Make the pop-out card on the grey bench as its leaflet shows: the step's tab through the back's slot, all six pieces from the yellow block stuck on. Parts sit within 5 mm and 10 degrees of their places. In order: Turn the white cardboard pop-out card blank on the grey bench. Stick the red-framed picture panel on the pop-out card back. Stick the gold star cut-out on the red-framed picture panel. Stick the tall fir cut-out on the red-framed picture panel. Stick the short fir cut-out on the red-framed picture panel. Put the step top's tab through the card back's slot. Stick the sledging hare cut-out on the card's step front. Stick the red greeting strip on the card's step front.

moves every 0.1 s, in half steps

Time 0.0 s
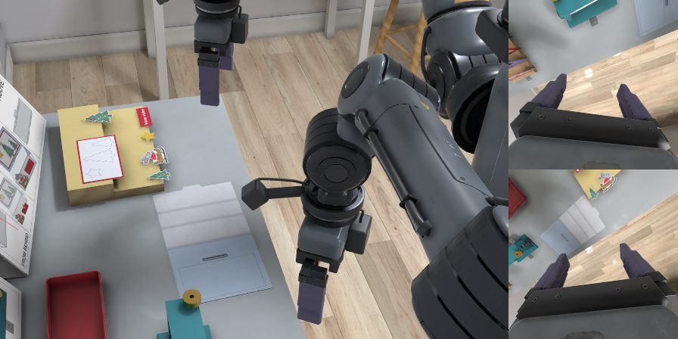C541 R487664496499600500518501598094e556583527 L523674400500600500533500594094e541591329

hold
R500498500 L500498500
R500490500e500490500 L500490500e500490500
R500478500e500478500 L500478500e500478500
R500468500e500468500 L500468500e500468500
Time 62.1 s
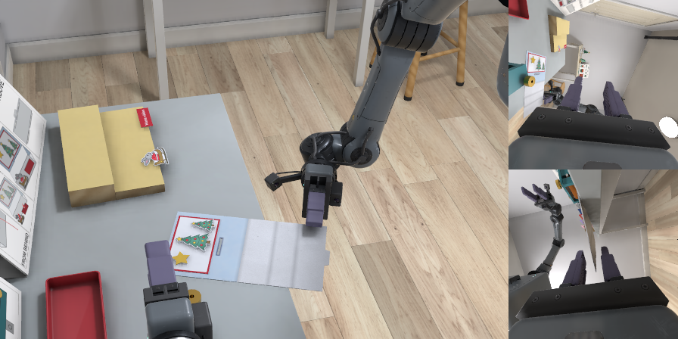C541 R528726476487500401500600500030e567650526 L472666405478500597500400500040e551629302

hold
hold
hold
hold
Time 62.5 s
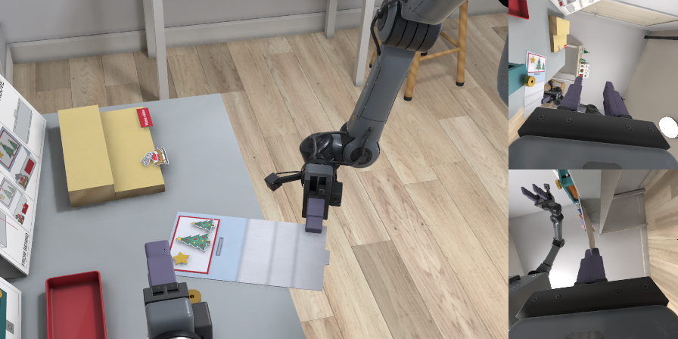C541 R528726476487500401500600500000e567650526 L472666405478500597500400500040e551629302

R500486500 L498504504
R499466498 L498508511
R493440500 L497514520
R489414498500498500500 L495520523
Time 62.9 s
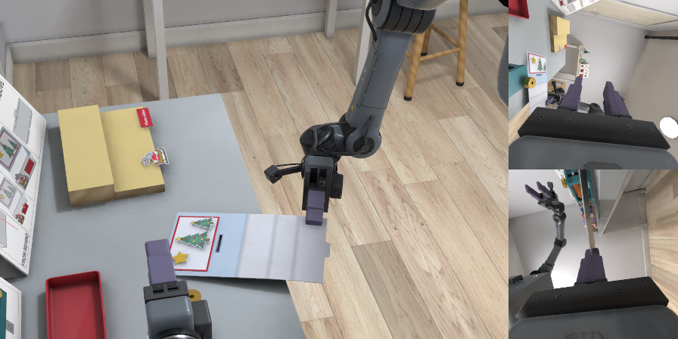C541 R528721475487500401500600500000e563642533 L472668406478500598500400500040e550630304

R479402495500494500500 L492524530
R467400492498488501500 L492528533
R457404484498480501500 L493528532
R446412479500472500500 L493528532
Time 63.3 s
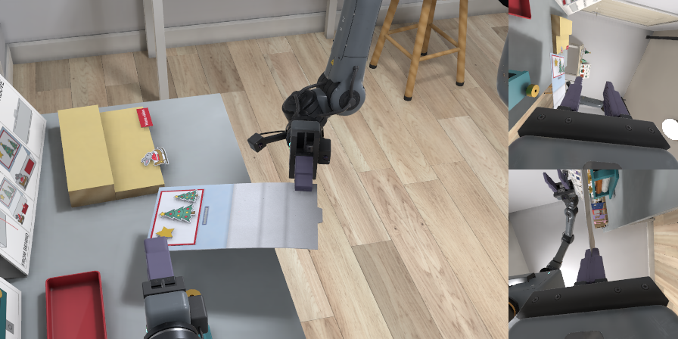C541 R521698473496500400500600500000e551620543 L470674414478500598500400500040e547634311

R439418480500470500500 L490526531
R436424479500470500500 L492524530
R446438482500476500500 L495522523
R458454486500482500500 L497516517
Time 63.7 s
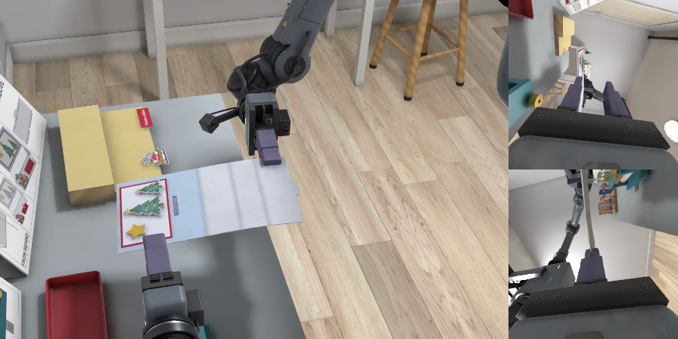C541 R509683469515500401500600500000e543607544 L469679420478500598500400500040e545637319

R475472493500488500500 L500510510
hold
hold
L501500502
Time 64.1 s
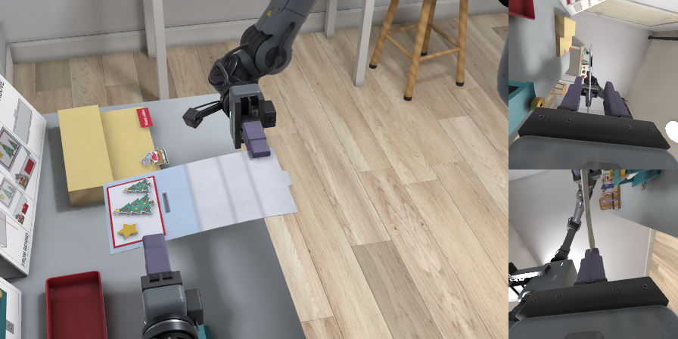C541 R505678468522500402501600500000e541606544 L468681422478500598500400500040e545638321

R499500498
hold
R499500498
hold
hold
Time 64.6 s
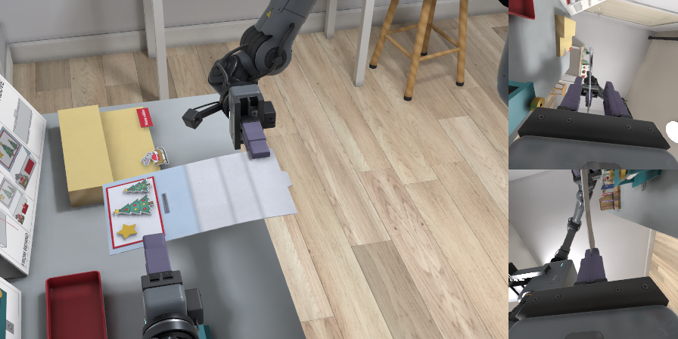C541 R505678468522500402500600500000e541606544 L468681422478500597500400500040e545638321

L500500503
L493504522
L489510540502500499500
L488508545
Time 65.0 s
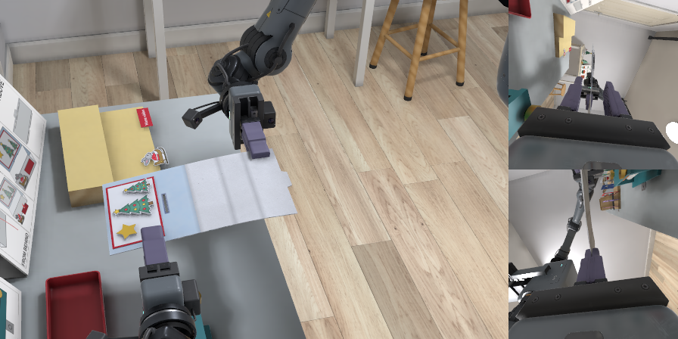C541 R505678468522500402500600500000e541606544 L467682428478500598500400499040e544639326

L491502536
L493500517
hold
hold
hold
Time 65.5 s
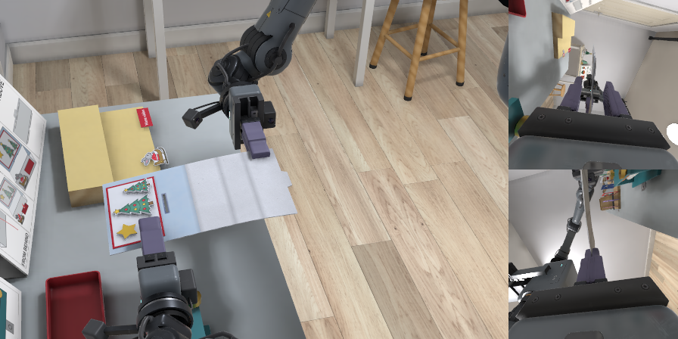C541 R505678468522500402500600500000e541606544 L466682431478500598500400500040e542639331

L500500500500500500460
hold
hold
hold
hold
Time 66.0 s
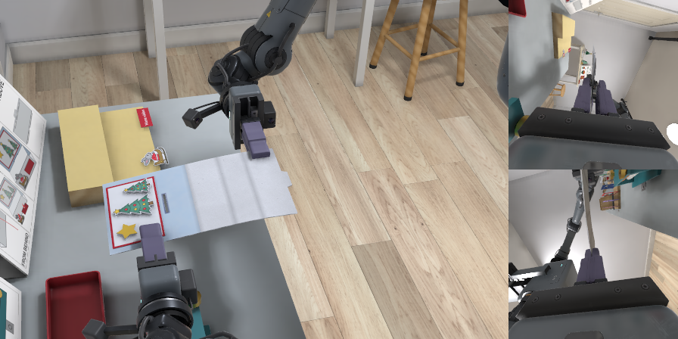C541 R505678468522500402500600500000e541606544 L466682431478500598500400500008e542639331

hold
L500500500
R500494500502500489500 L500498500498500501500
R500486500504500478500 L500494500
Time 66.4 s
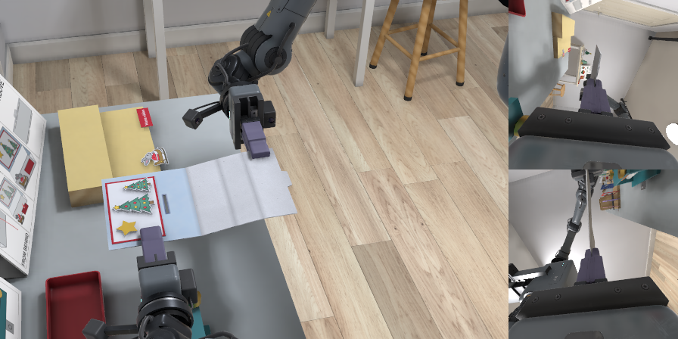C541 R505678468522500402504600501000e541606544 L466682431478500598500400500002e542639331

R500482500506500471500 L500492500
R497482500507500468500 L500494500
R496480498507500465500 L500492500
R493478497509500464500 L500490500
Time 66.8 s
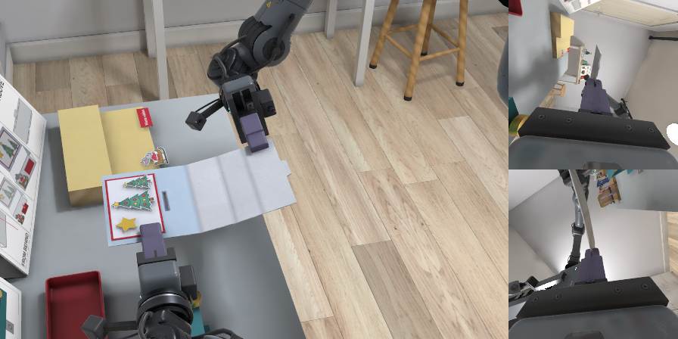C541 R504674467522500402528596506000e543603545 L466680431478500598500400500002e542638329

R490478497509500461500 L498490501
R488478496510500459500 L500492503
R486478498510500456500 L501492502
R482478496512502455500 L502492503
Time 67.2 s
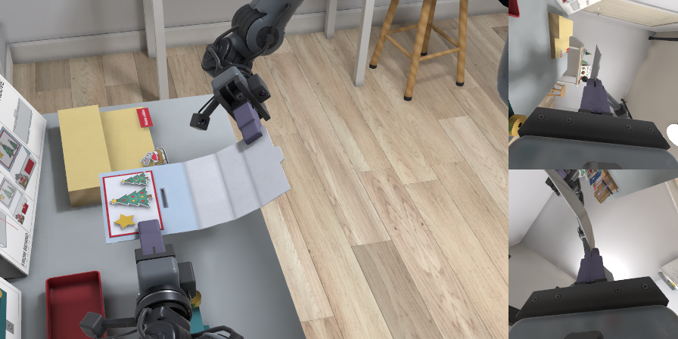C541 R502668467523500403557581513000e544601546 L465679431477500597500400500002e542638328

R481480494512502452500
R478484493512502452500 L503498505500502500500
R475486493512502452500
R473486492513502449500 L502498503
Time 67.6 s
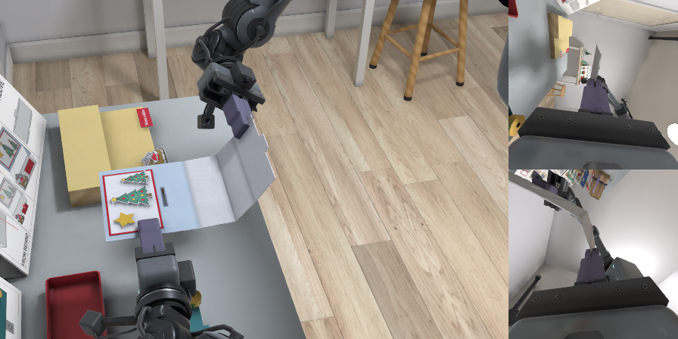C541 R498664466522500403582553519000e544601546 L465678431478500597500400500002e542637328

R473488492513502449500
R473492492513502449500
R473494492513500446500
R475498493513500446500
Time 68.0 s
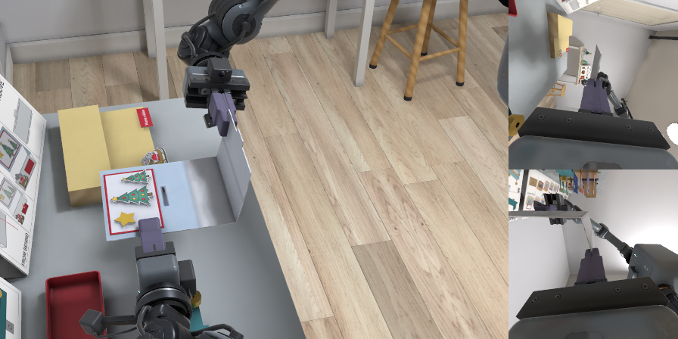C541 R492662465522500402596520522000e542603545 L466678431478500598500400500002e542637328

R478500493515500448500
R482502496515500448500
R485502496512500447500
R488504496512500447500
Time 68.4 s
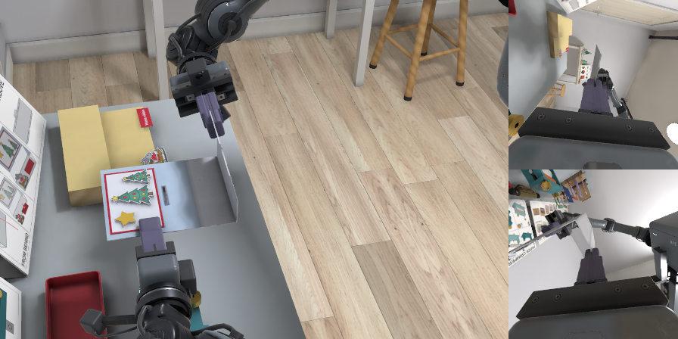C541 R487662464522500403594472522000e540605544 L466678432478500598500400500002e542637328

R489506495513500449500e493502493
R490506497513500449500
R490506497513500449500
R493508497514500451500
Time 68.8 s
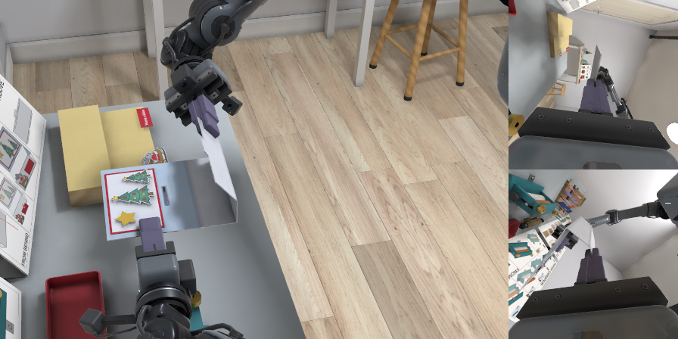C541 R485663463522500402578440518000e539607542 L466678431478500598500400500002e542637328

R493508497512500452500
R494510499511500453500 L500498500500500503500
R494508499510500456500 L500492500498500511500
R494508499510500459500 L500486500495498521500
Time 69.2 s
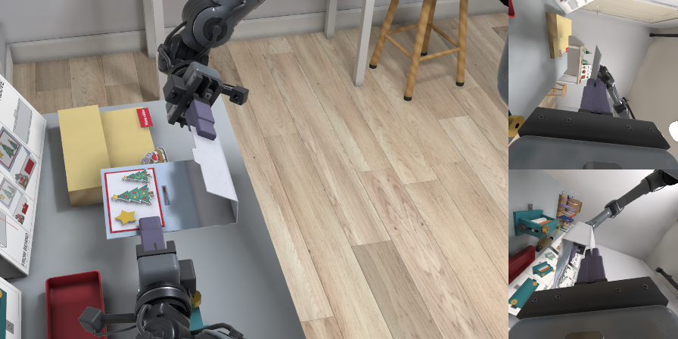C541 R484665463522500402547413511000e537609541 L466677431479500598504400501002e541637328

R497508500511500460500 L503482500494498529500
R499508498509500461500 L503480500491498536500
R497508500509500464500 L506476501492500540500
R497508500508500467500 L507474503491500543500
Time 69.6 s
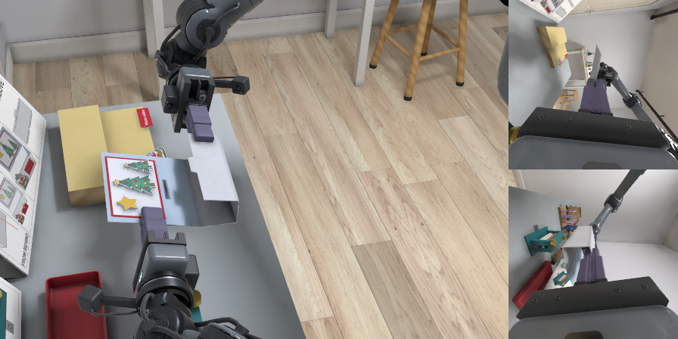C541 R483667463522500403522403505000e536611539 L466673432478500598526404506002e540633324

R499506498508500470500 L511476502490500544500
R500506500506500474500 L514476502488500545500
R500504500504500485500 L515478504489500547500
R500500500501500494500 L518478504489500547500e490472485
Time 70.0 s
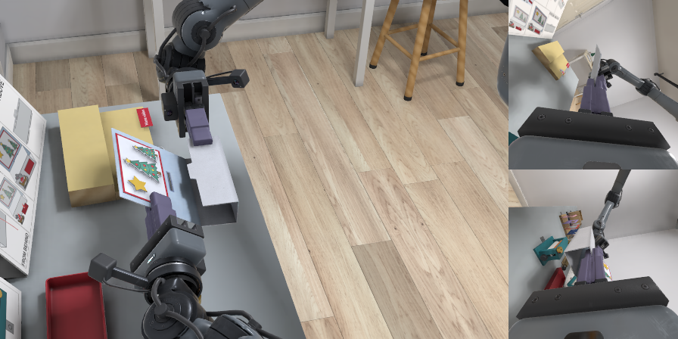C541 R483668463523500403501400500000e535612539 L469667432478500598557419513002e539629320

L521480505488500545500
L520482503489500543500
L519488506492500540500
L518488504492500537500
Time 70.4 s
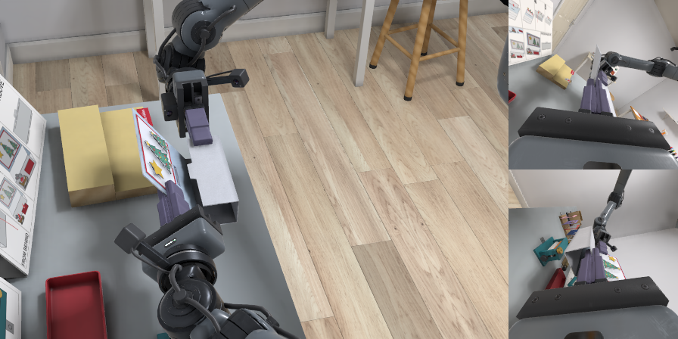C541 R483668463523500403500400500000e535612538 L474663433478500598583448519002e537623317

L518490504493500532500
L514494502494500526500
L510496503496500515500
hold
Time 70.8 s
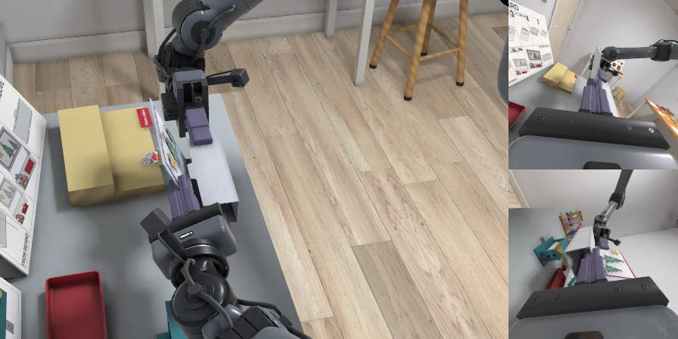C541 R483668463523500403500400500000e535612538 L477661434478500598592466521002e537621316

hold
hold
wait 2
R501500502
hold
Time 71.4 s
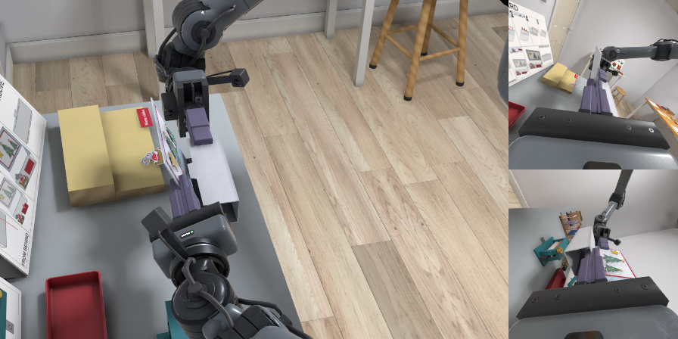C541 R483668463523500403500400500000e535612539 L477661434478500598592466521002e536621316

hold
hold
L503502500499500506500
L506504501498500511500
L508500501498500514500
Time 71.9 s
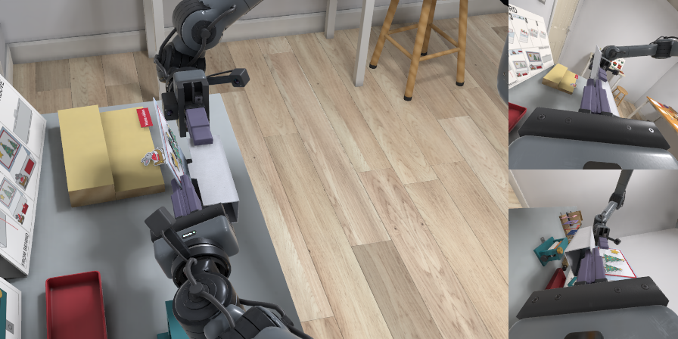C541 R483668463523500403500400500000e535612539 L478662434478500598593468521002e536621316

L508498501496500515500
L506498501
hold
hold
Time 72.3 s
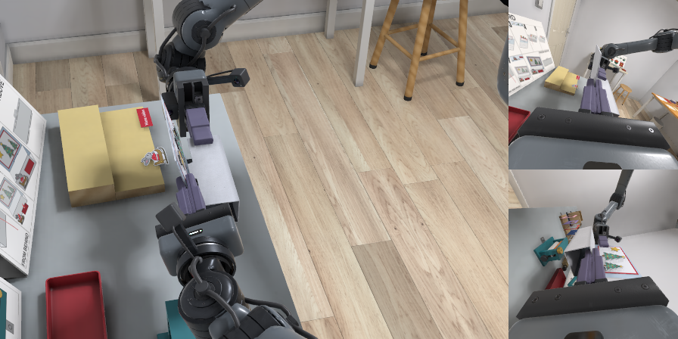C541 R483668463523500403500400500000e535612539 L479661435478500598595476521002e536620316

hold
L503500500499498506500
L506498501497498510500
L506498501497500510500
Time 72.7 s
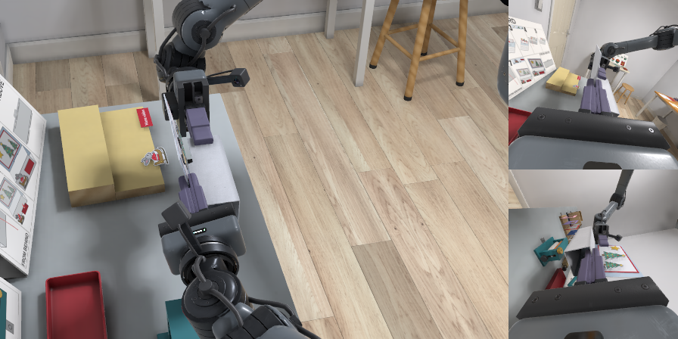C541 R483668463523500403500400500000e535612539 L480661435478500597596480522002e536620316

L506498501497500510500
L507500503498500511500
L508500501498500514500
L510500503496500518500
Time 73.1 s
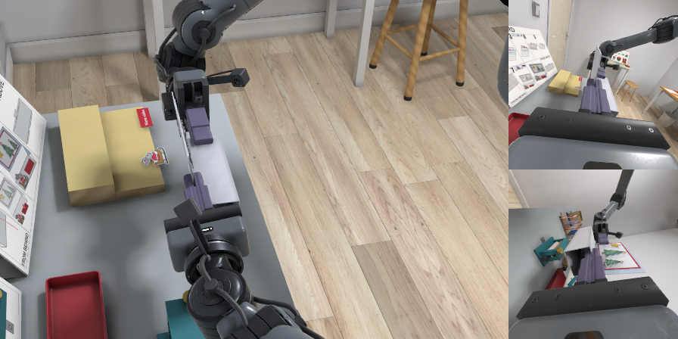C541 R483668463523500403500400500000e535612539 L481661435478500598597488522002e536619315

L511500502494500519500
L511500502496500518500
L511500502496500518500
hold
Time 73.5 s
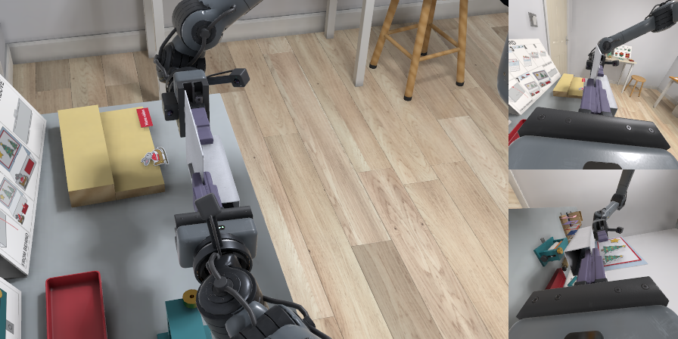C541 R483668463523500403500400500000e535612539 L484661436478500598597504522002e535618315

hold
hold
hold
R498500501500502500516
hold
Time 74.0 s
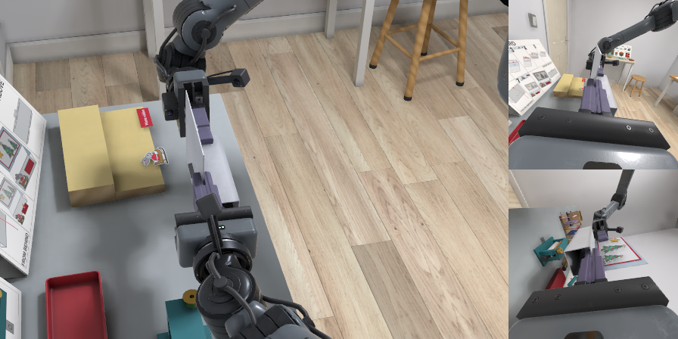C541 R483668463523500403501400500000e535612539 L484661436478501598598504522002e535618315

hold
hold
hold
hold
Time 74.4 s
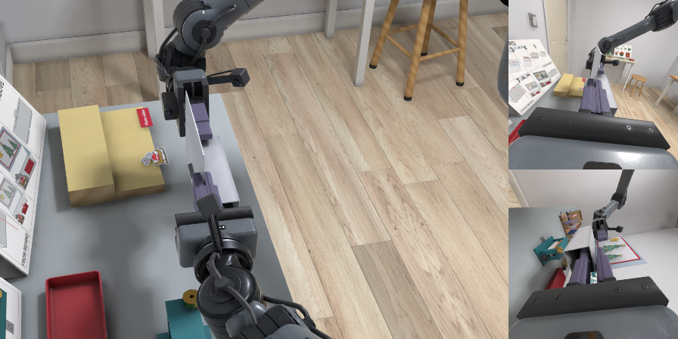C541 R483668463522500402501400500016e536612539 L484661436478501598597504522002e535618315

R496500512
R493500535
R487500551
R488500555
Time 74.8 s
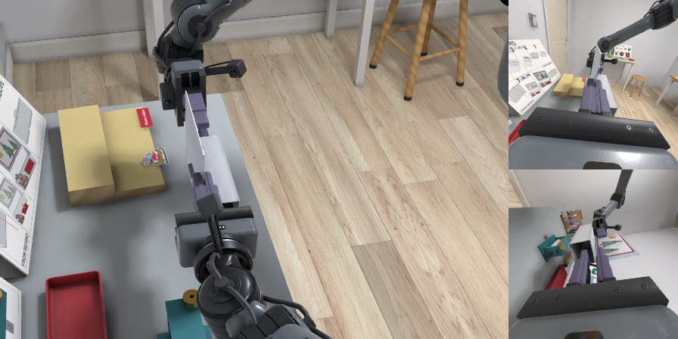C541 R481668471522500402500400500016e534610539 L484661436478501598597504522002e535618315

R490500541
R496500518
hold
hold
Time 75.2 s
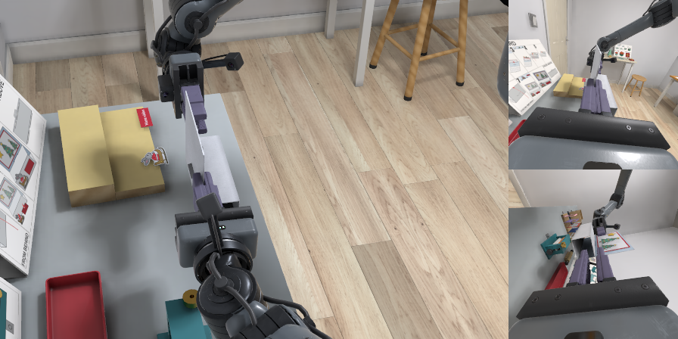C541 R480668475522500402500400500016e533609538 L484661435478501598597504522002e535618315

R500500500
R498500504502500506540 L501502502502498499500
R494504509504502519540 L501504504503496493500
R491506519505504535540 L499508508504494485500
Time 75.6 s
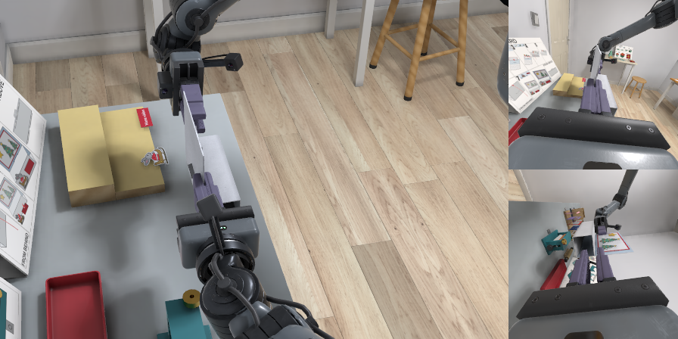C541 R479669476521504402511401498016e533608539 L484662436476500597597500524002e536619315

R487508526508506549540 L497512510506492481500e501514509
R484510533510504559540 L497516510507492478500
R483512534514502564532 L498516511507490475500
R481512536515500566500 L496516512508488473500
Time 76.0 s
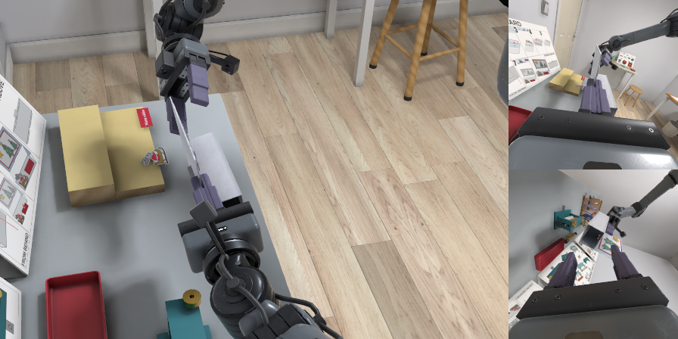C541 R476671484513521403554416489067e536602542 L483665439469500595593481530002e537623317

R482512537516496567500 L496518512509488471500
R482514537519494568500 L496516512510490473500
R481516536520492567500 L496516512511490475500
R482518537521488564500 L495518511511488475500
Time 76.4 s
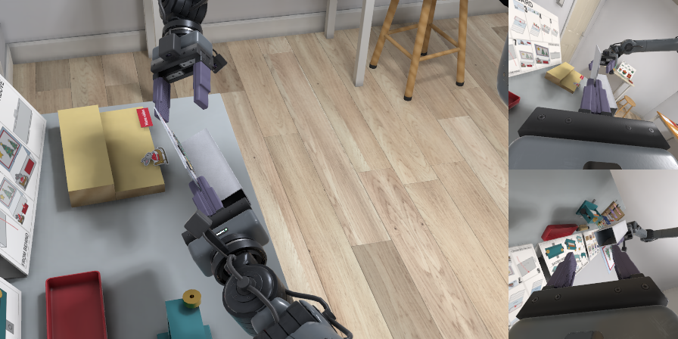C541 R472674491504536407585450484067e538596544 L483668441463500593586462535002e539629319

R482520537522486563500 L498518511511488475500
R481522536525482563500 L498516511511490475500
R483522534527480562500 L498516511513490474500
R480524531527478559500 L496518512513488474500
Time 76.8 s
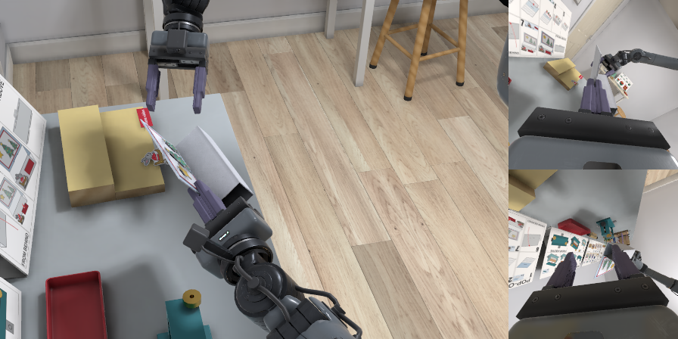C541 R468679500492555417600505494067e540593546 L482673444454500589571440537002e543636322

R483528532529474558500 L496518512513488476500
R482530530532472556500 L496516512514490478500
R482530530533472553500 L498516511515490477500
R484532529534468552500 L498518511514488475500
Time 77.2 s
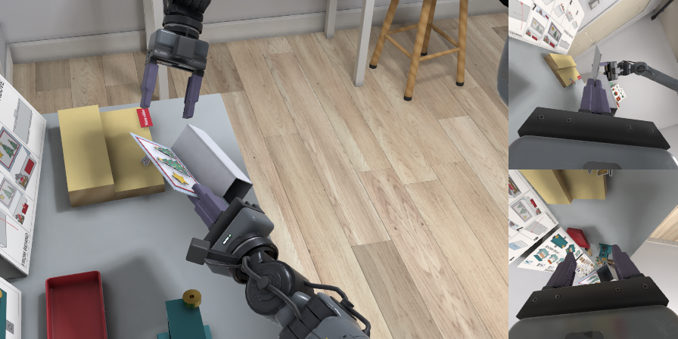C541 R464686507483569429588543521067e541592546 L481677447447500585555424535002e547642326

R485534528536466551500 L498518511515488477500
R485534523536466548500 L498516511515490477500
R486536522538464544500 L498516511517490476500
R485538520540462543500 L495518511518488477500
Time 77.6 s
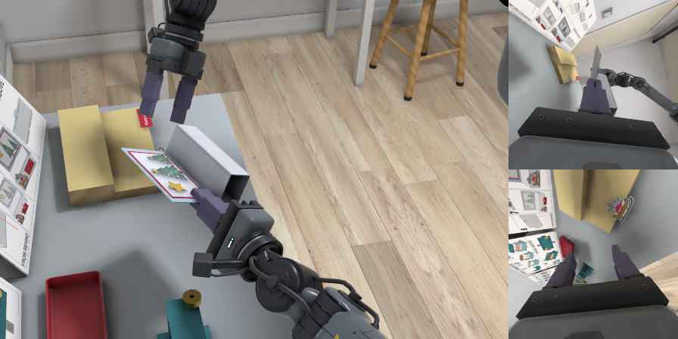C541 R461693512475579443562558553067e542592547 L481680449441500581540413530002e551648331

R486538518541460540500 L496518512517488478500e517522527
R488538518543458536500 L499516513517490478500e516520526
R487538516543458533500 L497516510519490479500e520522528
R490540514545458529500e491514494 L498516511519490479500
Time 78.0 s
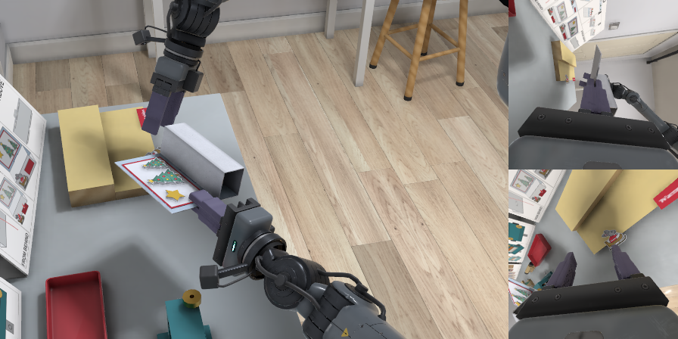C541 R458703516467587463519544588067e540592546 L480684452434500575520404518002e556653337

R490538514547456528500e494514495 L498518511519488479500
R492538513545456525500 L498516511519488482500
R489534513544458520500 L498516511517490483500
R491530509538466515500 L499514508516492484500
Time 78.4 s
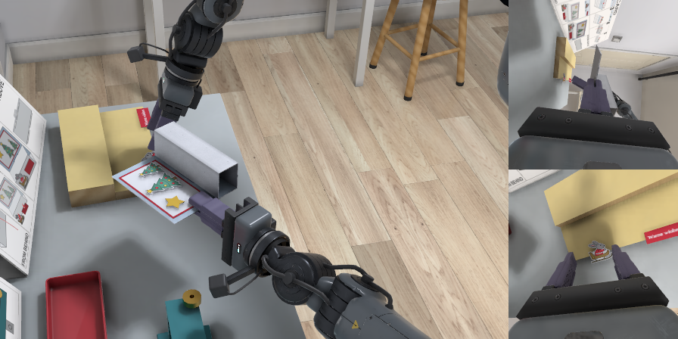C541 R456711519460590482483512598067e537595544 L480688454428500569505400505002e561658344

R493520507529474509500 L498510504512494489500
R497514507519482506500e495512496 L501506504507496493500
hold
hold
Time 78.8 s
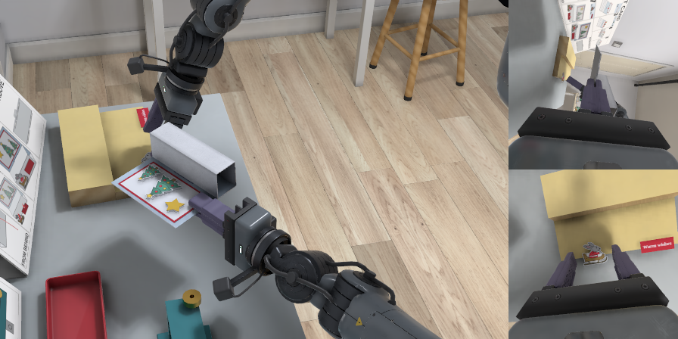C541 R455713520459590488472500596067e535597543 L480689455426500567500400500002e563660346

hold
hold
R500504500
R503522500
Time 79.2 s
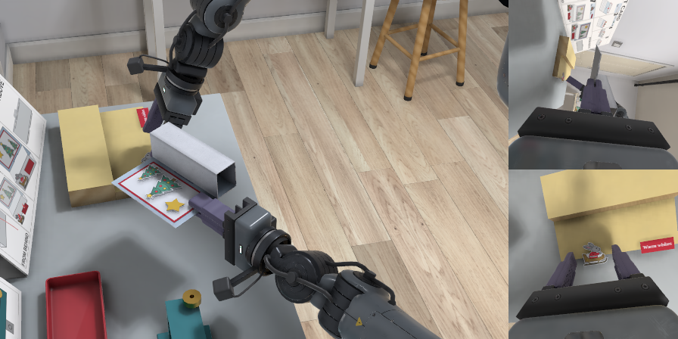C541 R455714520459590488472500596067e535597542 L480689455426500567500400500002e563660346

R504538502
R503534500
R500522500
R500510500502502499500
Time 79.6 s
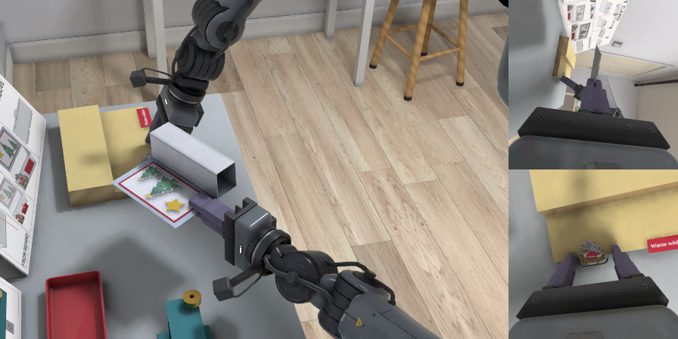C541 R456721520459590488473500596067e532600540 L480689455426500567500400500002e563660346

hold
R499500498500500500500
R500500500
R500500500500500500484
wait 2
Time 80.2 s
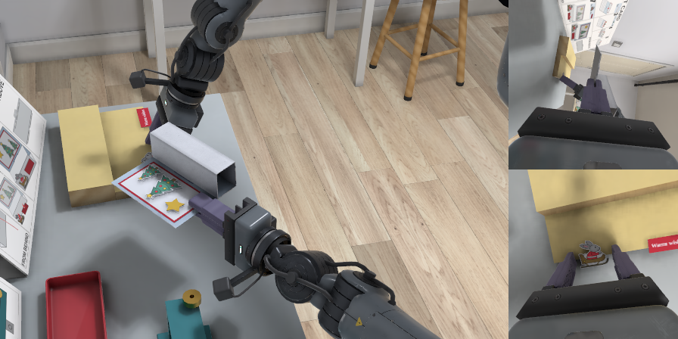C541 R456721520459591489473500596067e532600540 L480689455426500567500400500002e563660346

hold
hold
hold
R500498500
R500486500
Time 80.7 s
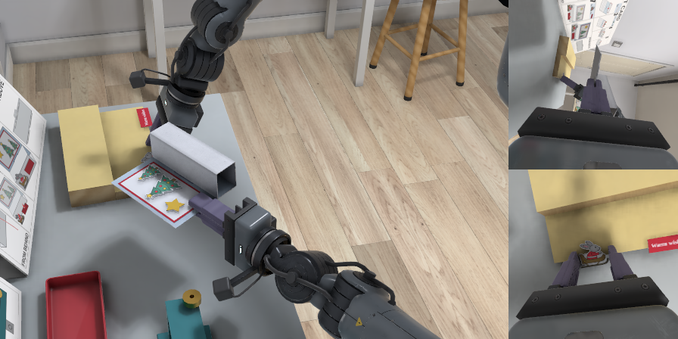C541 R456720520459591489473500596054e532600540 L480689455426500567500400500002e563660346

R500472500
R502456499
R505440494500498500500
R512424486500490500500
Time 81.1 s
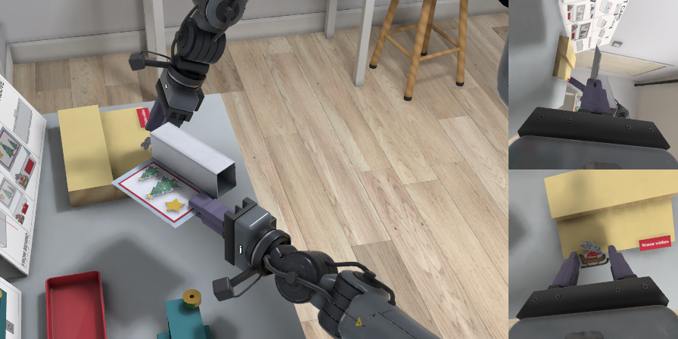C541 R456711519459590489473500596054e537596544 L480689455426500567500400500002e563660346

R517410478500484497500
R520404473500482497500
R521402471500480497500
R525402470500480497500
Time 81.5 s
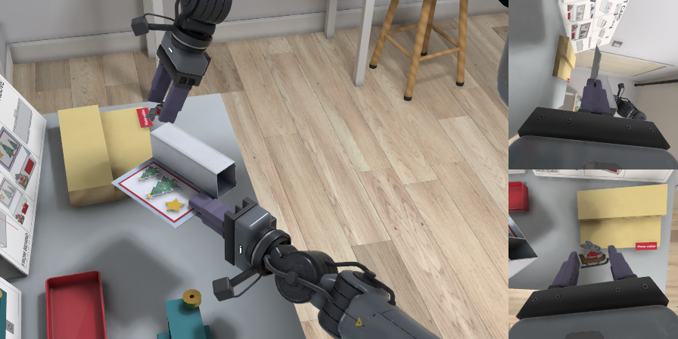C541 R461687513462591483458499591054e548591549 L480689455426500567500400500002e563660346

R524404465499480498500
R530414452499480498500
R535428436500480497500
R541454419500480497500
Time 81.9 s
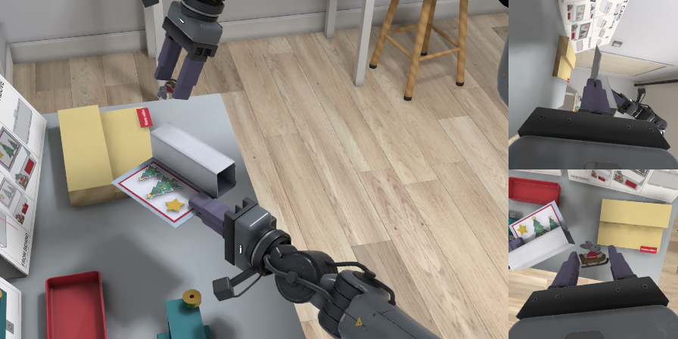C541 R468669501465591478445499584054e555589552 L480689455426500567500400500002e563660346

R544480407499480498500
R545498402497480500500
R545504402498480501500
R542504407500480500500
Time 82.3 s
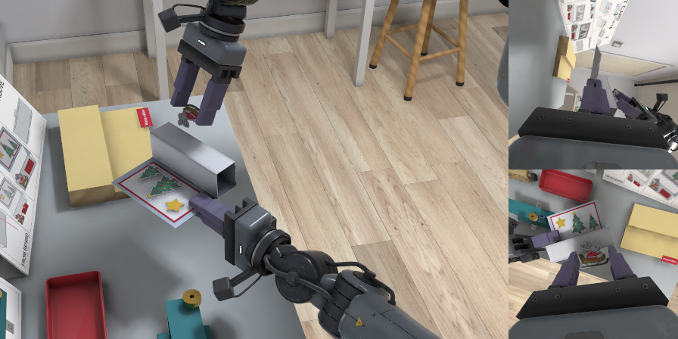C541 R477668482468591473434500575054e551588550 L480689455426500567500400500002e563660346

R537506415499482498500
R529504433497486500500
R522502452498492501500e476494490
R513502474500496500500
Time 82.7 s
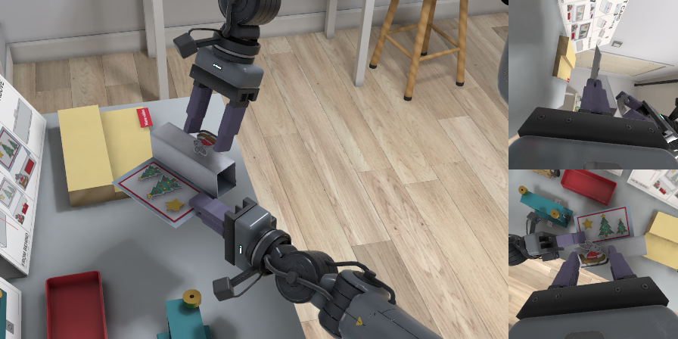C541 R484669466472591469427500568054e544588548 L480689455426500567500400500002e563659346

R503502493500498500500
hold
hold
hold
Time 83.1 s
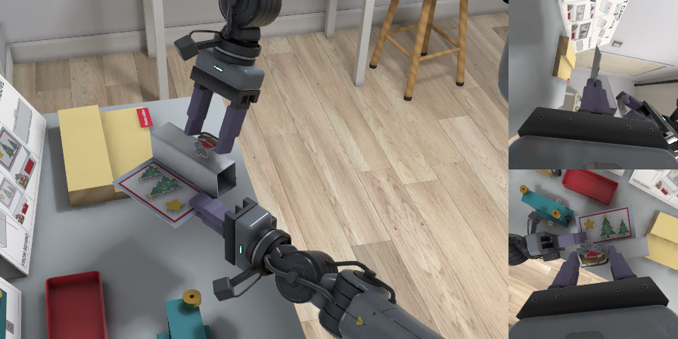C541 R484670466472591469426500568054e543588547 L480689455426500567500400500002e563659347

R502516499502500499500
R502530499505498497500
R502528499
R500518500
